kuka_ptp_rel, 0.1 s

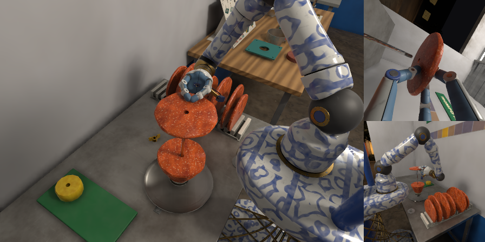R joints 32 50 17 112 54 99 -156, 391 107 349, -28 95 12, 4 -12 99, 5, tips 0 -16 146, 6 6 144, -5 6 144. Torso joints 590. Base. Camera 173 558 767, 33 -62 -71, -85 -53 7

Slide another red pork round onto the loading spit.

PTP_REL {A1 0.47, A2 0.63, A3 0.50, A4 -0.18, A5 -0.35, A6 -0.27, A7 -0.14}
GRIP(17.1)
